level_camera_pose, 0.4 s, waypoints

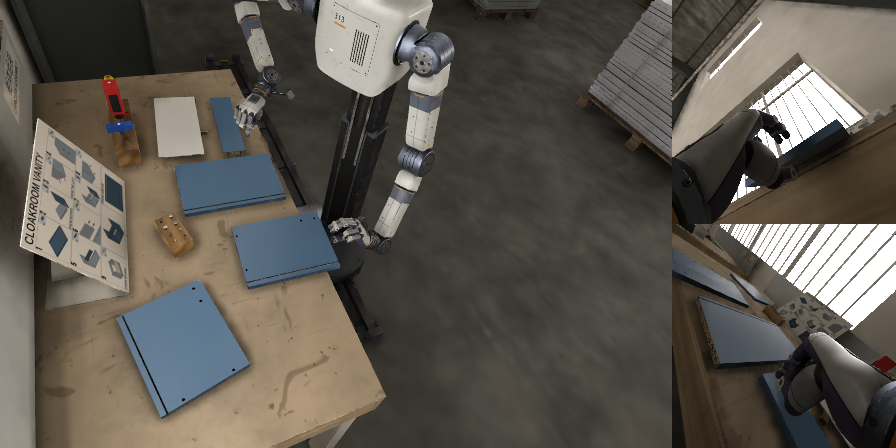R -161 975 1190, -18 88 -44, -33 -47 -82, 0, tips 21 44 80, 18 48 125, 6 44 75, -10 41 66, -23 39 60. L 159 1031 816, -92 0 -40, 0 100 0, 42, tips 15 -18 124, 24 -75 125, 6 -75 125, -10 -40 66, -21 -39 60. Base. Camera 1888, 13 76 63, 99 -16 0
R460744548482588456467453418000t500500500i500500500m500500500r500500500l500500500 L540758454408500460500600500042t500500500i500500500m500500500r500500500l500500500 B500500500

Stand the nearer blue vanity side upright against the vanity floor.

R460744547t501500500i500501500m500499500r500500501 L531757447407500464500600500042l501500499
